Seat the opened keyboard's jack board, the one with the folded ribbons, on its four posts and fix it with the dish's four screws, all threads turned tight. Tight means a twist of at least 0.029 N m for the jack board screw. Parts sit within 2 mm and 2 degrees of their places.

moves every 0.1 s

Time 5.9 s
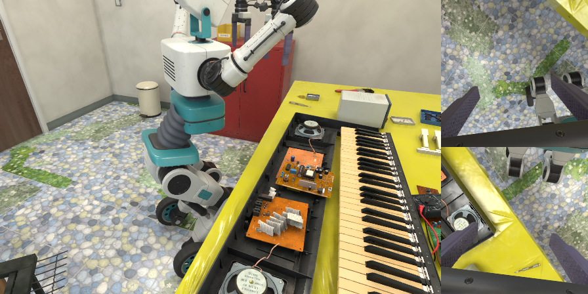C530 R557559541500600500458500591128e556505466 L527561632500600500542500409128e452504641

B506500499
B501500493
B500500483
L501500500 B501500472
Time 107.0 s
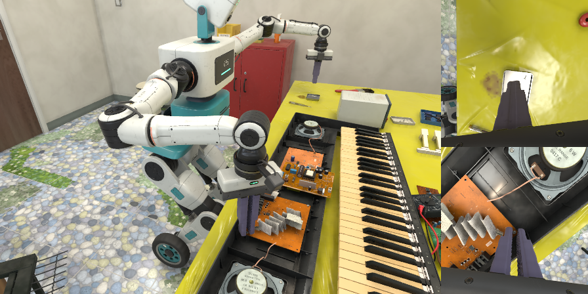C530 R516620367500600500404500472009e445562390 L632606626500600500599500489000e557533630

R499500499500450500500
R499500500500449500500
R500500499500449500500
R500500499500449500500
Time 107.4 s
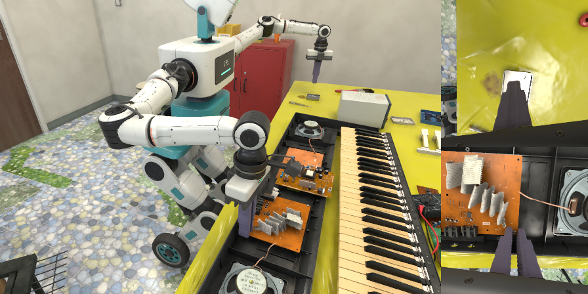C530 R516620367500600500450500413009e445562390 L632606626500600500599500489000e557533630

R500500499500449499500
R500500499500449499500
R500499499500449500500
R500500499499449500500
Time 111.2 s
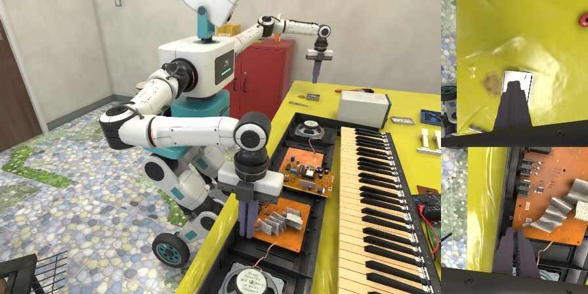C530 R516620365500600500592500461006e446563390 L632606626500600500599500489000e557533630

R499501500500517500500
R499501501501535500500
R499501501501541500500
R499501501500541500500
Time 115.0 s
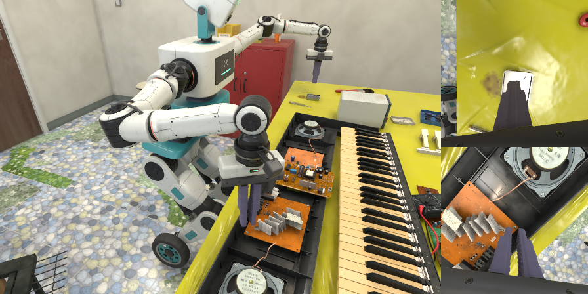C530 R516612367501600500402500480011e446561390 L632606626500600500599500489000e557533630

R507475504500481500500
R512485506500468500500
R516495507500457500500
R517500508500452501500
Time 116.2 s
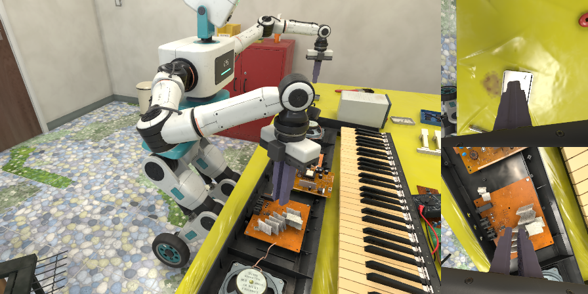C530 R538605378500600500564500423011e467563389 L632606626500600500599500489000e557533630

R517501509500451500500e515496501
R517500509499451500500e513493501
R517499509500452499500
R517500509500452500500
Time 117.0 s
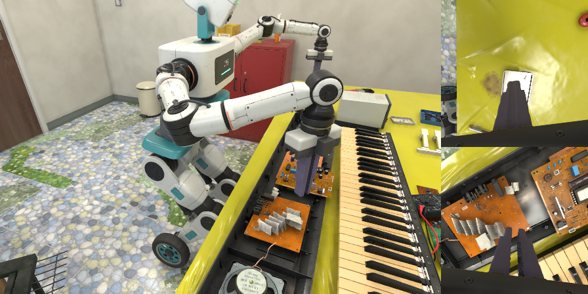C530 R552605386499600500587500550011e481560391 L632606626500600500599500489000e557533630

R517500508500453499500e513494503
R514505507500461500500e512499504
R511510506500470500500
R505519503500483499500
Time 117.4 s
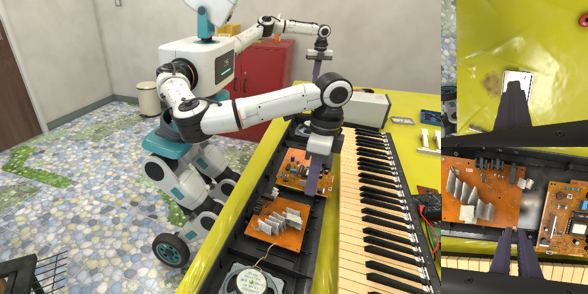C530 R559609389500600501540499592011e486560393 L632606626500600500599500489000e557533630

R501523501499494499500
R500519500
R501513500
R500507500
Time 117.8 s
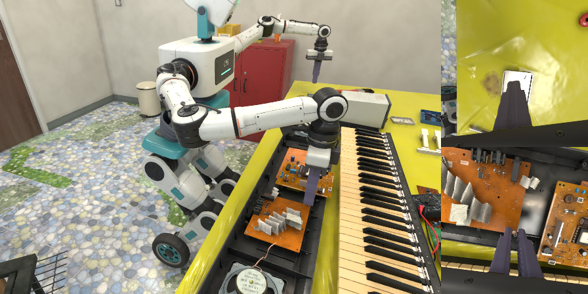C530 R559616389500600500538500592011e485563393 L632606626500600500599500489000e557533630

hold
hold
R500501500
R500503500
R500505499
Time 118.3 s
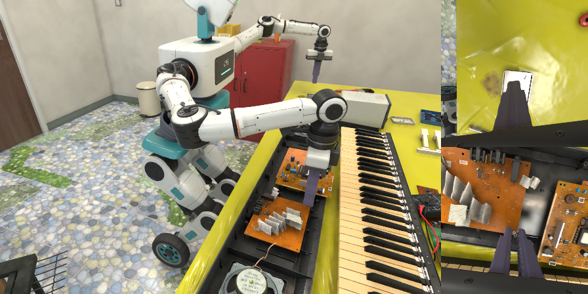C530 R559617389500600500538500592011e485563393 L632606626500600500599500489000e557533630

R501505499501500501500
R500505500
R500505501500500500500
R500504500
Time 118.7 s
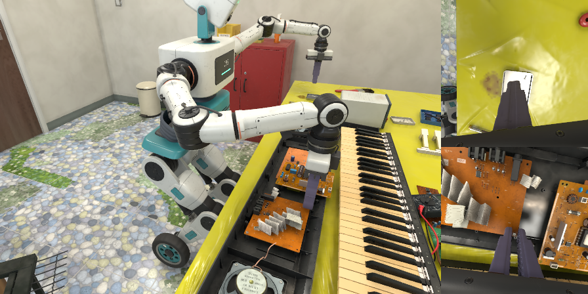C530 R559619389500600501538499592011e485564393 L632606626500600500599500489000e557533630

hold
R500501500
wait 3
R500500500500500500496
hold
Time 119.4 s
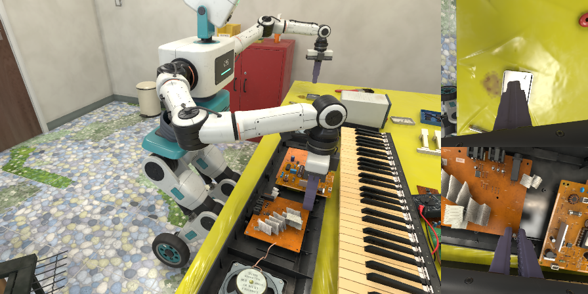C530 R559620389500600501538500592011e485564393 L632606626500600500599500489000e557533630

hold
hold
hold
hold
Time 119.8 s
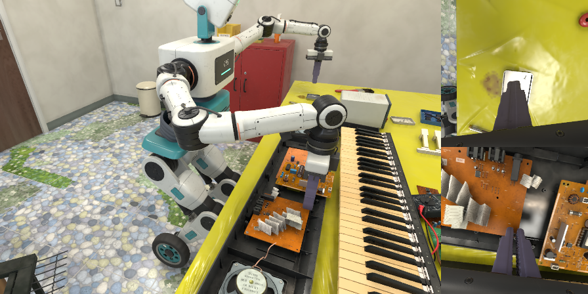C530 R559620389500600501538500592006e485564393 L632606626500600500599500489000e557533630

R500500500500512500497
R500500500500533500500
R500500500500548500500
R500500500500552501507
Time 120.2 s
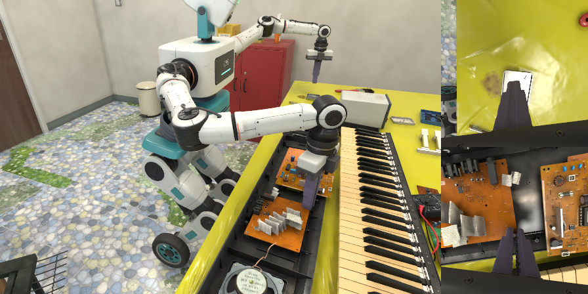C530 R559620389500600501574500568006e485565393 L632606626500600500599500489000e557533630

R500500500500552501500
R500500500500552500500
R500500499500552500500
R500500499500553500500
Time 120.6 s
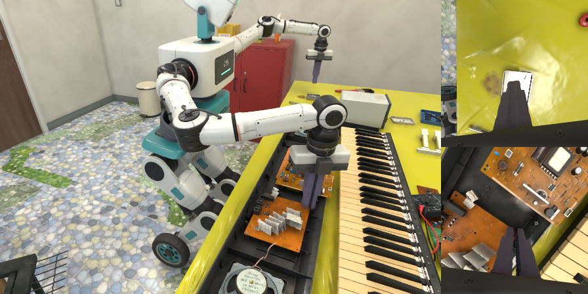C530 R559620389500600501600500495006e485566393 L632606626500600500599500489000e557533630

R500500499499553500500
R500500500499552500500
R500500500500552500500
R500499500500552500500
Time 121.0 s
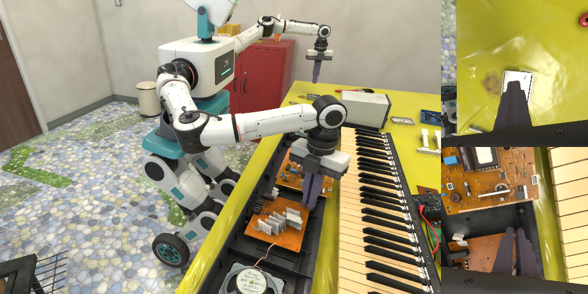C530 R559620389500600500565500424006e485567393 L632606626500600500599500489000e557533630

R499499500500553501500
R499499500500553501500
R499499500500552500500
R499499500500552500500
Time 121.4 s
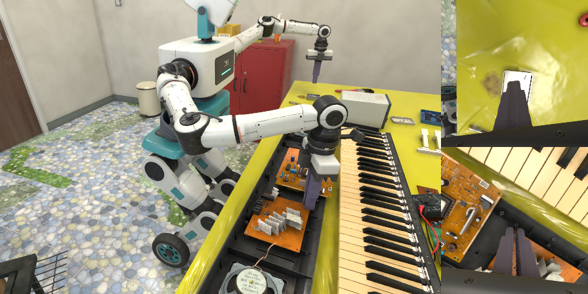C530 R559620389500600500491500400006e485568393 L632606626500600500599500489000e557533630

R499499500500552500500
R500500500500552501500
R500500500500553501500
R500499500500553500500
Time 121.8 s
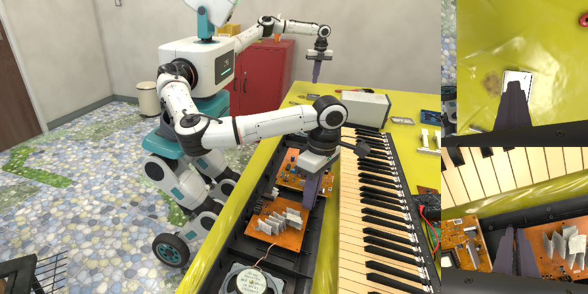C530 R559620389500600501422500438006e486569394 L632606626500600500599500489000e557533630

R500499500500552500500
R500499500500552501500
R500499500500552501500
R500499500499552500500e500500500
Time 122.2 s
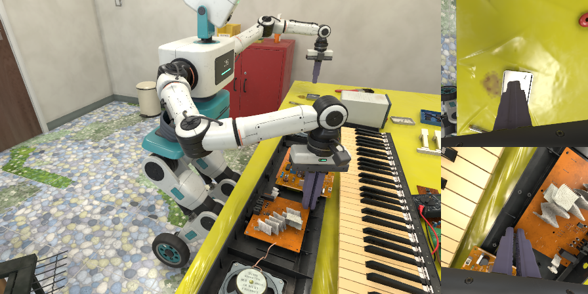C530 R559620389500600501401499512006e486570394 L632606626500600500599500489000e557533630

R500499500499553500500
R500499500500553500500
R500499500500552500500
R500499500500552500500
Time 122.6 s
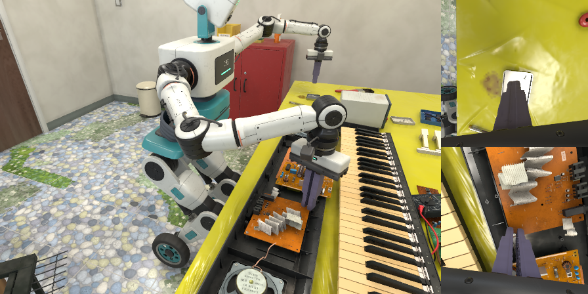C530 R559620389500600500440500580006e486571394 L632606626500600500599500489000e557533630

R500499500500540500500
R500499500500519500500
hold
hold
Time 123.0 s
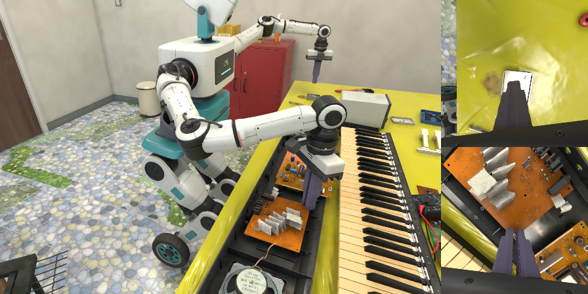C530 R559620389500600500473500596006e486572394 L632606626500600500599500489000e557533630

R500499500500500500500
hold
hold
R500499500500500500510
R500500500500500500504
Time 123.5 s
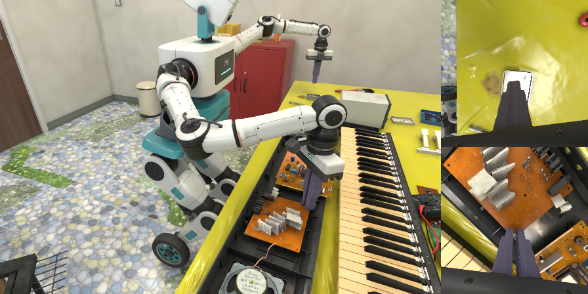C530 R559620389500600500473500596007e486571394 L632606626500600500599500489000e557533630

R500500500500488500500
R500500500500466500500
R500500500500451500500
R500500500500447500500
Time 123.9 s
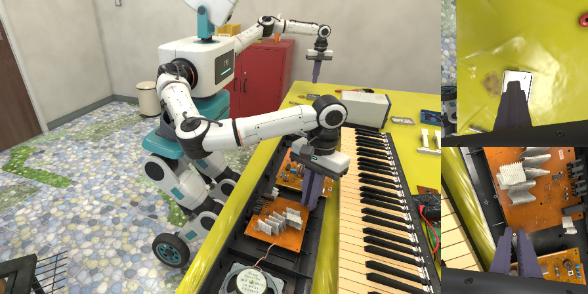C530 R559620389500600500427500569010e486571394 L632606626500600500599500489000e557533630

R500500500500446500500
R500500500500446500500
R500500500500446499500
R500500500500446499500
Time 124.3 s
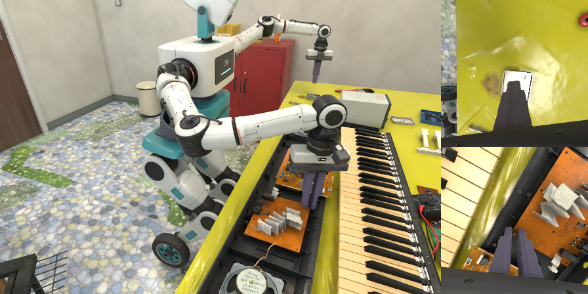C530 R559620389500600500400500493010e486569394 L632606626500600500599500489000e557533630

R500500500500446500500
R500500500500447500500
R500500500500447500500
R500500500500446500500
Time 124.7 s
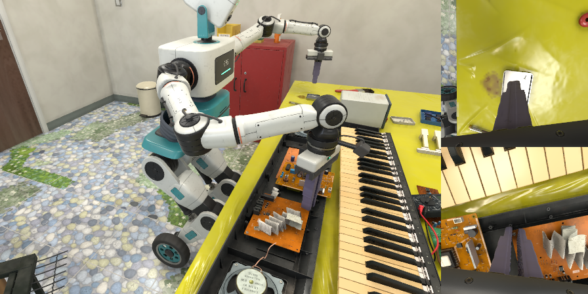C530 R559620389500600500429500429010e486568393 L632606626500600500599500489000e557533630

R500500500500446500500
R500500500501446500500
R500500500501446500500
R500500500500447499500
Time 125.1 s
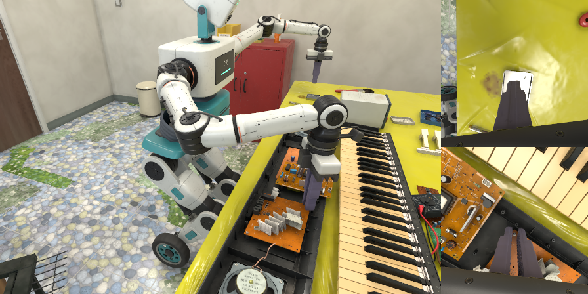C530 R559620389499600500515501401010e486567393 L632606626500600500599500489000e557533630

R500500500500447499500
R500500500500446500500
R500500500500446500500
R500500500500446500500
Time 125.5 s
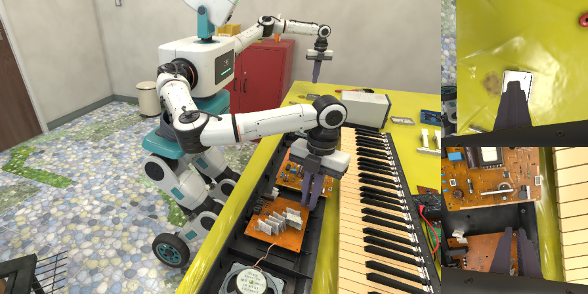C530 R559620389500600500582500443010e485566393 L632606626500600500599500489000e557533630

R500500500500446500500
R500500500500447500500
R500500500500447500500
R500500500500446500500
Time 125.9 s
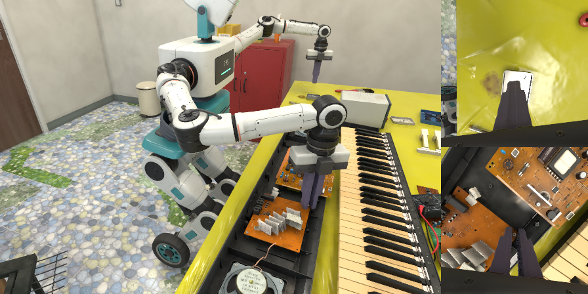C530 R559620389500600500598500522010e485566393 L632606626500600500599500489000e557533630

R500499500501446500500
R500499500501446500500
R500500500500446500500
R500501500500447500500
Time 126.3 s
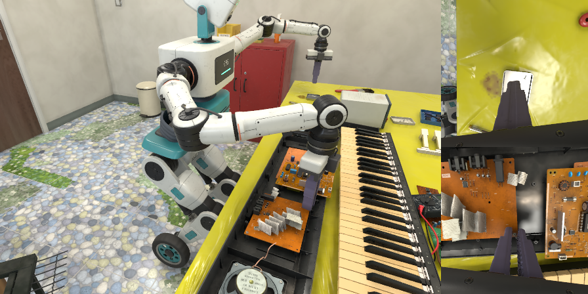C530 R559620389500600501550500586010e485565393 L632606626500600500599500489000e557533630

R500501500500459500500
R500502500500480500500
hold
R500501500
hold
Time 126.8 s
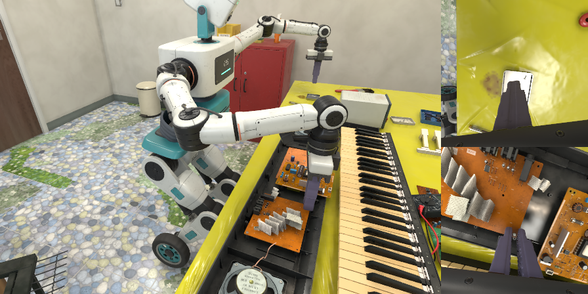C530 R559620389499600501525500597010e485565393 L632606626500600500599500489000e557533630

hold
R500501500500500500490
hold
hold
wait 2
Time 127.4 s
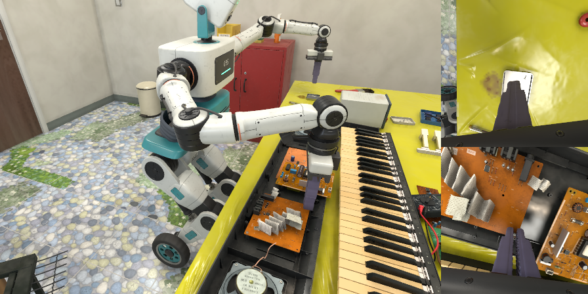C530 R559620389500600501525500597006e485565393 L632606626500600500599500489000e557533630

hold
R500501500500512500500
R500501500500534500500
R500501500500549500500
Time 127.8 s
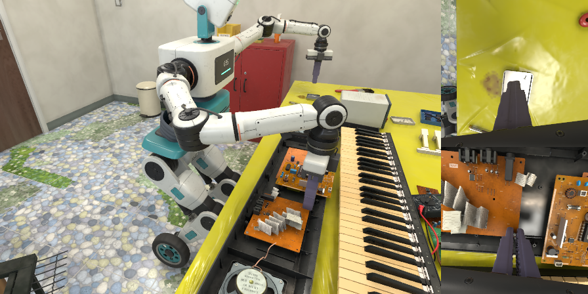C530 R559620389500600500555500583006e485565393 L632606626500600500599500489000e557533630

R500501500500554500500
R500501500500555500500
R500501500500554500500
R500501500500554500500
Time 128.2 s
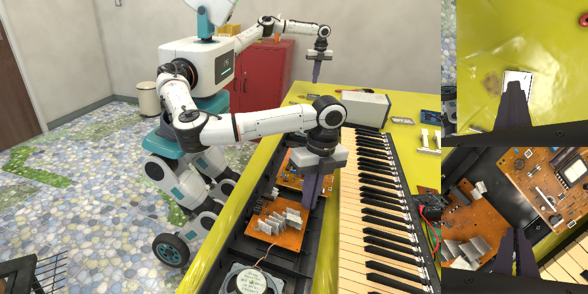C530 R559620389500600500599500516006e485566393 L632606626500600500599500489000e557533630

R500501500500554500500e501500500
R500501500500554500500
R500501500501554500500
R500501500501554500500
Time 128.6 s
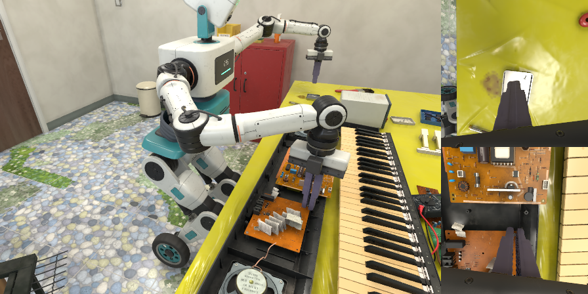C530 R559620389500600500584500447006e485566393 L632606626500600500599500489000e557533630

R500501500500554500500
R500501500500554501500
R500501500500554501500
R500501500500554500500
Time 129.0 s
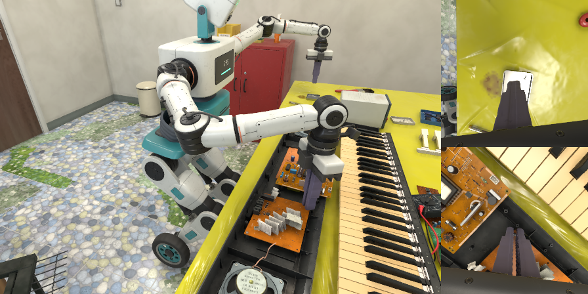C530 R559620389499600500518500402006e486567393 L632606626500600500599500489000e557533630

R500501500500554500500
R500501500500554500500
R499501500500554500500
R500501500500554500500
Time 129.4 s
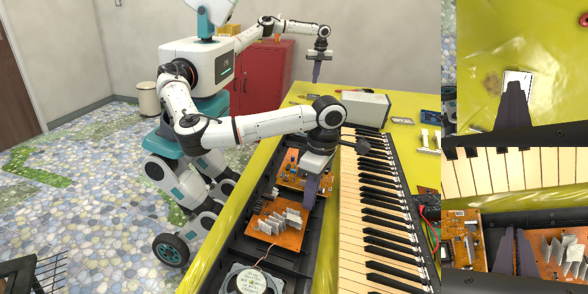C530 R559620389500600500432500426006e486569393 L632606626500600500599500489000e557533630

R500501500500554501500e500498500
R500501500500554500500
R500501500500554500500
R500501500500553500500
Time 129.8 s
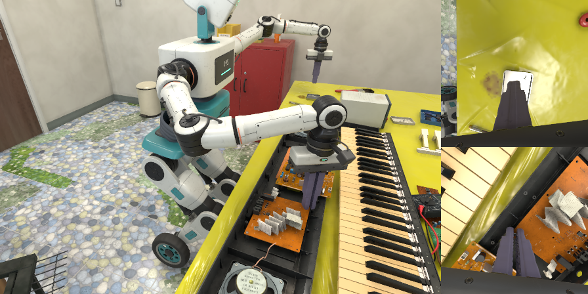C530 R559620389500600500400500499006e486568393 L632606626500600500599500489000e557534630

R500501500500554500500
R500501500501554500500
R500501501500554500500
R500501500500554501500
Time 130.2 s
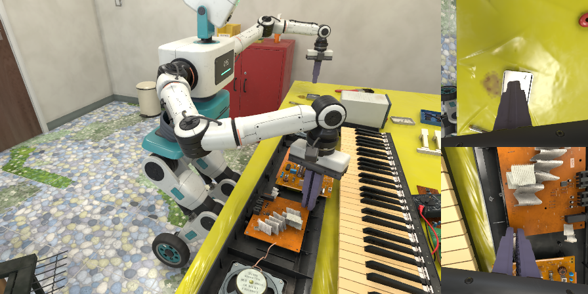C530 R559620389500600500432500573006e486570394 L632606626500600500599500489000e557533630

R500501500501554501500
R500501500500541500500
R500501500500520500500
hold
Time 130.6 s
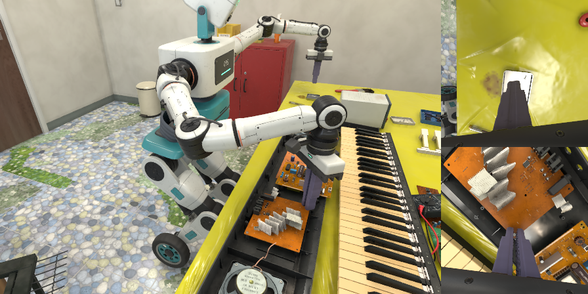C530 R559620389500600500474500596006e486571394 L632606626500600500599500489000e557533630

hold
R500500500500499500510
R500499500500499500504
hold
R500499500500496500500
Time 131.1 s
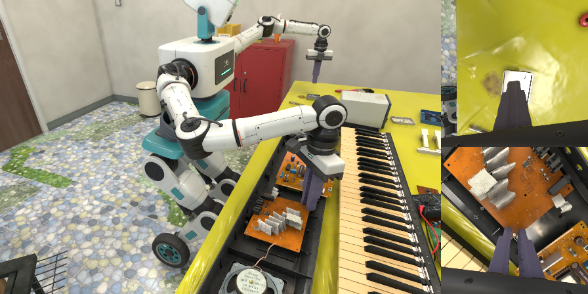C530 R559620389500600500473500596015e486571394 L632606626500600500599500489000e557534630

R500499500500477500500
R500500500500457500500
R500500500500448500500
R501500500501447499500
